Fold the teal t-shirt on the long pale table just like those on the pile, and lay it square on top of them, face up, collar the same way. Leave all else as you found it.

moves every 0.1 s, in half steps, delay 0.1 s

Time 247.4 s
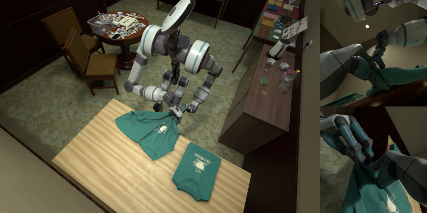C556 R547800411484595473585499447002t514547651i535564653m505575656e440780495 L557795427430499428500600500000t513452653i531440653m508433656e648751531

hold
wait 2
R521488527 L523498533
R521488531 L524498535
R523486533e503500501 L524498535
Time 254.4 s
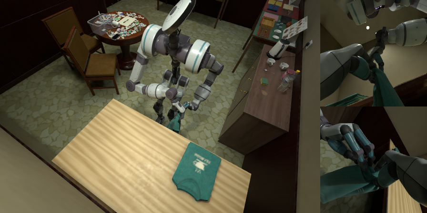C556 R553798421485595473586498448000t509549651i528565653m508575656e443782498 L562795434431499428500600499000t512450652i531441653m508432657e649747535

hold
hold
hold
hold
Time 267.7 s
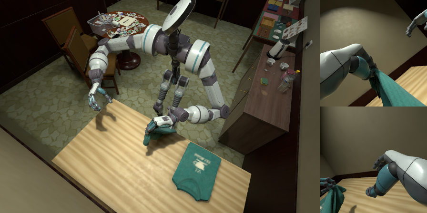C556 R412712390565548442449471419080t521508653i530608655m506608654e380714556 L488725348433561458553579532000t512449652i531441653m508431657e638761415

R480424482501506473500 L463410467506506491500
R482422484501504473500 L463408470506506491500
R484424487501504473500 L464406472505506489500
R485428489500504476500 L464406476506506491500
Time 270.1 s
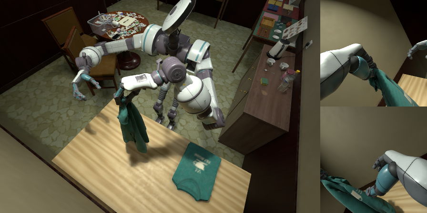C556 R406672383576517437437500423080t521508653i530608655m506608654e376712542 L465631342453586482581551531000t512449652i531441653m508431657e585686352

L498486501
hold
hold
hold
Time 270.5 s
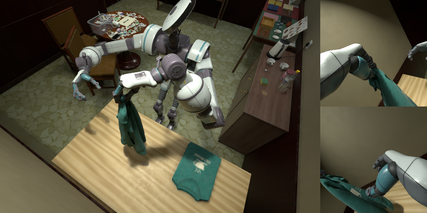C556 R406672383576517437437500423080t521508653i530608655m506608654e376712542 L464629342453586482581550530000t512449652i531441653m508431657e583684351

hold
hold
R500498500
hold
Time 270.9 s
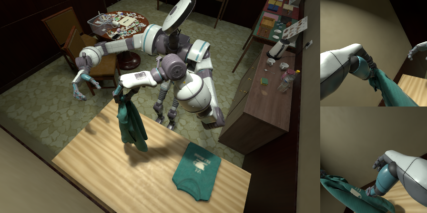C556 R406672383576517437437500423080t521508653i530608655m506608654e376712542 L464629342453586482581550530000t512449652i531441653m508431657e583684351

hold
hold
hold
hold
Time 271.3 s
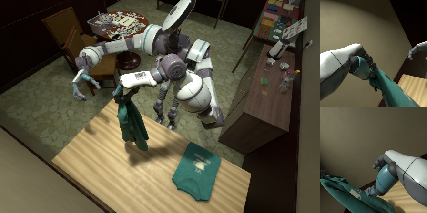C556 R406672383576517437437500423080t521508653i530608655m506608654e376712542 L464629342453586482581550530000t512449652i531441653m508431657e583684351

hold
hold
hold
hold
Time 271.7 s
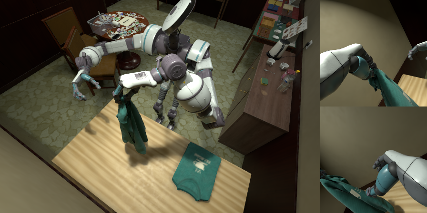C556 R406672383576517437437500423080t521508653i530608655m506608654e376712542 L464629342453586482581550530000t512449652i531441653m508431657e583684351

hold
hold
hold
hold
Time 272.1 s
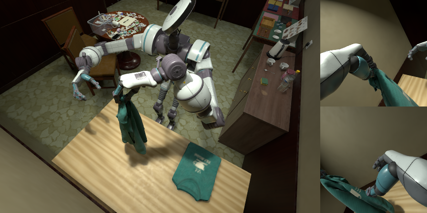C556 R406672383576517437437500423080t521508653i530608655m506608654e376712542 L464629342453586482581550530000t512449652i531441653m508431657e583684351

hold
hold
hold
hold
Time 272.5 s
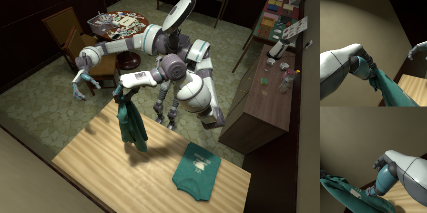C556 R406672383576517437437500423080t521508653i530608655m506608654e376712542 L464629342453586482581550530000t512449652i531441653m508431657e583684351

hold
hold
hold
hold
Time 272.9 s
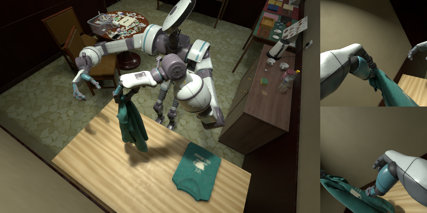C556 R406672383576517437437500423080t521508653i530608655m506608654e376712542 L464629342453586482581550530000t512449652i531441653m508431657e583684351

hold
hold
hold
hold
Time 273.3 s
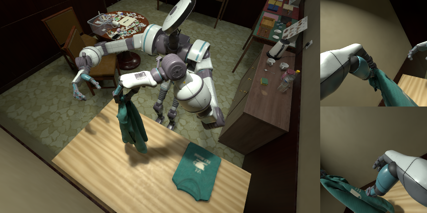C556 R406672383576517437437500423080t521508653i530608655m506608654e376712542 L464629342453586482581550530000t512449652i531441653m508431657e583684351

hold
hold
hold
hold
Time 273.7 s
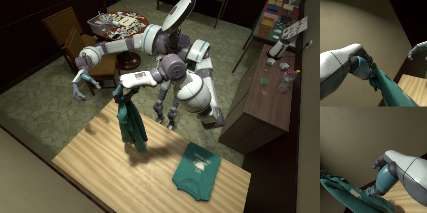C556 R406672383576517437437500423080t521508653i530608655m506608654e376712542 L464629342453586482581550530000t512449652i531441653m508431657e583684351

hold
hold
Re498492504
Re494476509
Re490460514
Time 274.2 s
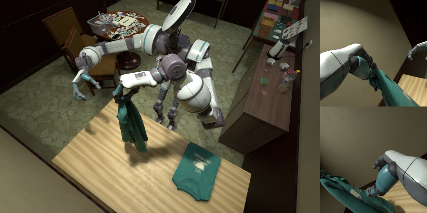C556 R406672383576517437437500423080t521508653i530608655m506608654e376712542 L464629342453586482581550530000t512449652i531441653m508431657e583684351

Re489454520
Re490454517
Re491456516
Re493458514
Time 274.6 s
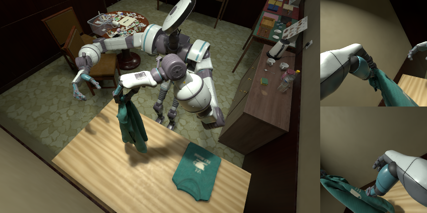C556 R406672383576517437437500423080t521508653i530608655m506608654e374704545 L464629342453586482581550530000t512449652i531441653m508431657e583684351

R499504503t500497500i500503500m500503500
R501514504500502500500t500495500i500505500m500505500e499482513
R503528505500504500500e501490516
R506536505500506500500 L500498500
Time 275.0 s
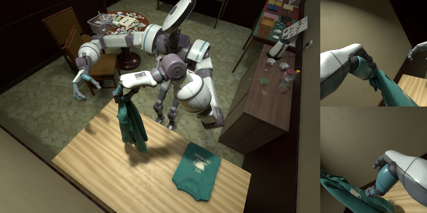C556 R406673383576517437436500423085t521506653i530611655m506611654e373698548 L464629342453586482581550530000t512449652i531441653m508431657e583684352

R507544507500508500500
R511556509501510502500
R514566510501512502500
R518572509501512502500
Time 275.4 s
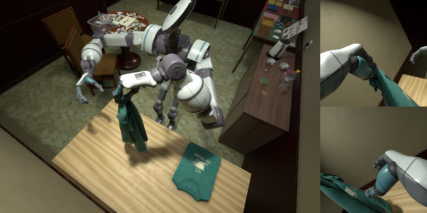C556 R407682385572518433432500427090t521503653i530613655m506613654e374697552 L464629342453586482581550530000t512449652i531441653m508431657e583684352

R523580509502512499500
R526580509502514499500
R528580510501514502500
R528578510501516502500
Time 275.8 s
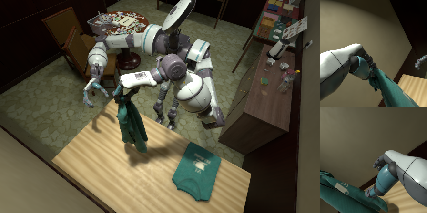C556 R411697386566518427426501433090t521503653i530613655m506613654e378708555 L464629342453586482581550530000t512449652i531441653m508431657e583684352

R533578509501516502500
R536580510500516500500e559614506
R536576510501514502500e565610504
R537574509501514502500e573608504
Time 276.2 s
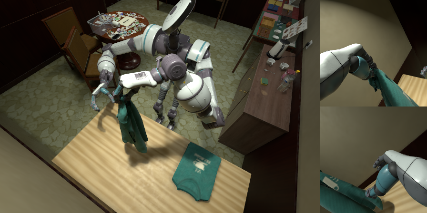C556 R416713388558520421419500441090t521503653i530613655m506613654e388730556 L464629342453586482581550530000t512449652i531441653m508431657e583684352

R538572510501516502500e582606503
R541570511500516500500
R543568510500518500500
R544566508500518500500
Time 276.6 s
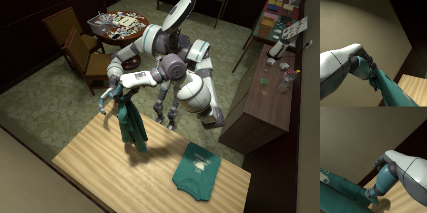C556 R423727390549521415413500450090t521503653i530613655m506613654e403750558 L464629342453586482581550530000t512449652i531441653m508431657e583684351

R549566508500518500500e618596499
R553564507500520500500e625588499
R557562505500520500500e639584498
R561560504500520500500e652578496
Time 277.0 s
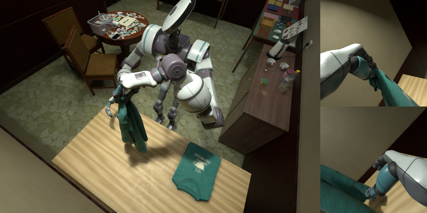C556 R432741392537521410408500462090t521503653i530613655m506613654e426770558 L464629342453586482581550530000t512449652i531441653m508431657e583684351

R565560504500520500500e660568497
R570560503500520500500e667558497
R572556502499518498500
R574558503499520498500e659530498
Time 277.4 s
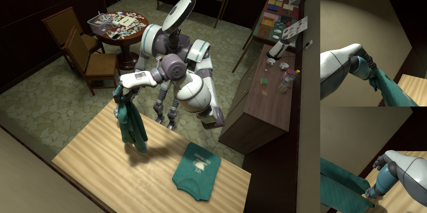C556 R444752393524521405403500475090t521503653i530613655m506613654e457783557 L464629342453586482581550530000t512449652i531441653m508431657e583684352

R576554501500520500500e626516501
R576552501500518500500e595506501
R570546500500516500500e566502501
R565542499500516500500e538500499
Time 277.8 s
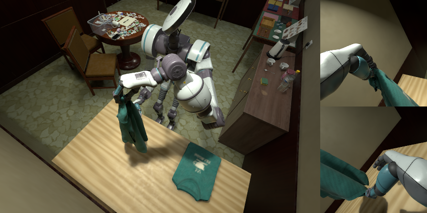C556 R458763393511521403401500488090t521503653i530613655m506613654e484787557 L465629342453586482581550530000t512449652i531441653m508431657e583684351

R558532499500514500500e513502494
R549526501499510498500e497502492
R539524500499508498500e492504491
R530516499500506500500e492502491
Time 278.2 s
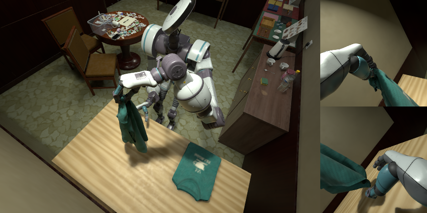C556 R470771393502521402400500498090t521503653i530613655m506613654e489788557 L464629342453586482581550530000t512449652i531441653m508431657e583684351

R522512500500504500500e493502493
R510506500500502500500
hold
hold
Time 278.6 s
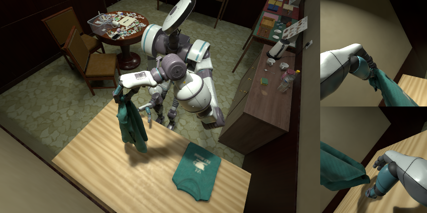C556 R474773393498521402400500502090t521503653i530613655m506613654e488788555 L464629342453586482581550530000t512449652i531441653m508431657e583684351

hold
hold
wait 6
R497504495t500503500i500497500m500497500
R494510487498500501500t500504500i500498500m500499500
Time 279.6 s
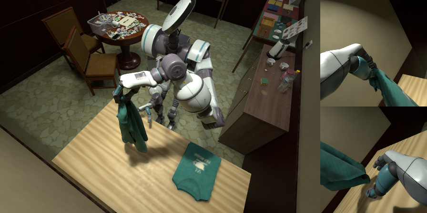C556 R474773393498521402400500502090t521503653i530613655m506613654e488788555 L464629342453586482581550530000t512449652i531441653m508431657e583684351

R488516479496500501500t500511500i500495500m500497500
R486522473496500501500t500501500i500500499m500499500
R483522468494500499500i500499500
R481522465494500499500i500501500e484506470
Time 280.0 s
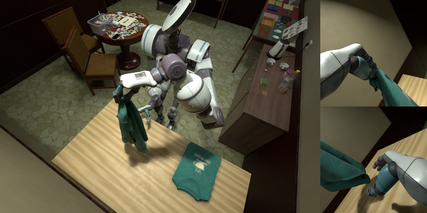C556 R472776390498519402400500502079t522510653i530609655m506611654e488789553 L464629342453586482581550530000t512449652i531441653m508431657e583684351

R480522463493500500500
R480520463494500502500t500502500i500497500m500498500
R480518463496500501500t500506500i500495500m500495500
R482512464497500499500i500495500
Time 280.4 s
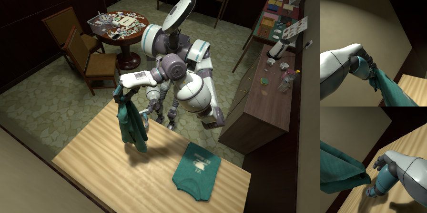C556 R468780382498514401400500502083t521507653i530610654m506610654e485790546 L464629342453586482581550530000t512449652i531441653m508431657e583684352

R487508460497500499500t500505500i500495500m500495500
R491508458t500504500i500495500m500495500e493506458
R493506454i500497500m500499500e493506454
R497506453t500512500i500492500m500496500e497506453
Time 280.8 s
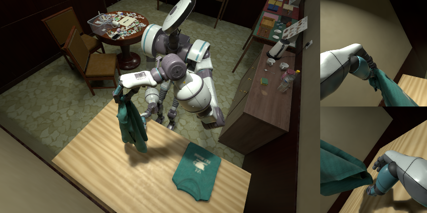C556 R465782374498512401400500502070t522513653i530603654m506604654e484791539 L464629342453586482581550530000t512449652i531441653m508431657e583684352

R501504456t500499500i500499500m500499500
R502504460t500507500i500495500m500496500
R502502467t500495500i500503500m500499500
R504500478
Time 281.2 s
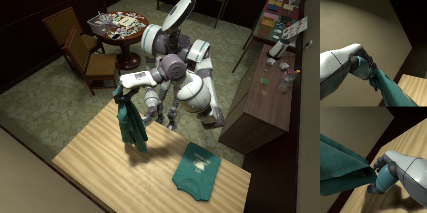C556 R465783365498512401400500502062t521518653i530598655m506601654e484792530 L464629342453586482581550530000t512449652i531441653m508431657e583684351

R502500489m500501500
hold
hold
hold
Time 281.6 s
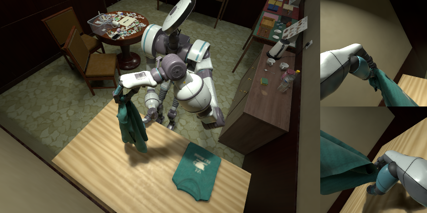C556 R465783362498512401400500502066t521515653i530601655m506601654e485793527 L464629342453586482581550530000t512449652i531441653m508431657e583684351

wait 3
R499500498t500502500i500499500m500499500
R501502497t500505500i500496500m500496500
R499502496i500497500m500499500
R501502494t501515498i500491499m500495499
R499502496t500501500i500498500m500498500
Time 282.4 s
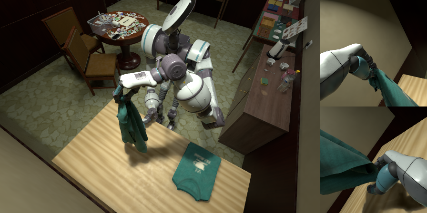C556 R465784362498512401400500502059t521519653i530598655m506599655e485793526 L464629342453586482581550530000t512449652i531441653m508431657e583684351

R501502497t500506500i500495500m500496500
R501502497t499494501i500503501m500500501
Rt500499500i500499500m500499500
hold
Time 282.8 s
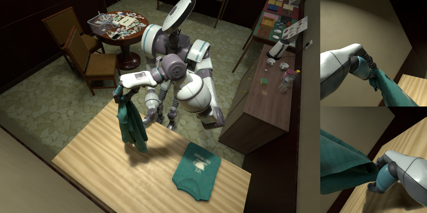C556 R465784361498512401400500502050t522524653i530593655m506596654e485793525 L464629342453586482581550530000t512449652i531441653m508431657e583684351

Rt500506499i500495499m500498499
Rt500501500i500499500m500499500
Rt500503500i500497500m500496500
Ri500498501m500496501
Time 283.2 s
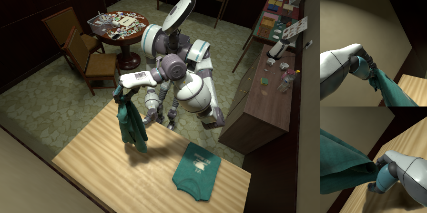C556 R465784361498512401400500502047t522525653i530591654m506595654e485793525 L464629342453586482581550530000t512449652i531441653m508431657e583684351

Rm500495500
Rt500509499i500494499m500497499
Rt501521496i500487497m500494498
Rt500500501i500497500m500497500
